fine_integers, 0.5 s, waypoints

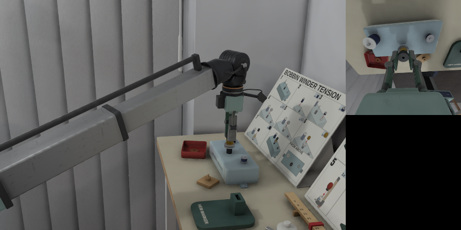R 847 572 120, 0 0 -100, 13 -99 0, 25. Base. Camera 694 -557 576, -2 94 -33, 100 2 0
84740,57228,11964,-31324,-2046,22,2550,0,0,0

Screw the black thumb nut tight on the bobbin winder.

84744,57217,11973,-31146,3968,15,6,-4,-2,0
